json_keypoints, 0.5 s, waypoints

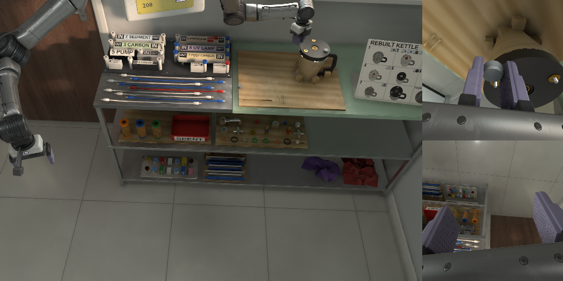R 490 -539 365, 0 0 -100, 0 -100 0, 94. L -27 656 238, 1 0 -100, -42 91 -1, 23. Base. Camera 1325 -182 1456, -57 17 -80, 26 97 2
{"right": {"points": [490.3, -539.3, 484.7, 490.3, -482.3, 364.7, 490.3, -596.3, 364.7]}, "left": {"points": [-27.4, 656.9, 358.4, -35.8, 676.2, 238.3, -17.5, 636.7, 238.6]}, "base": [0.0, 0.0, 0.000]}

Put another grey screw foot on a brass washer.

{"right": {"points": [490.2, -539.4, 484.8, 490.3, -482.4, 364.9, 490.3, -596.4, 364.8]}, "left": {"points": [-50.1, 752.7, 364.0, -66.4, 764.7, 244.0, -33.7, 741.6, 244.0]}, "base": [0.1, 0.2, 0.000]}
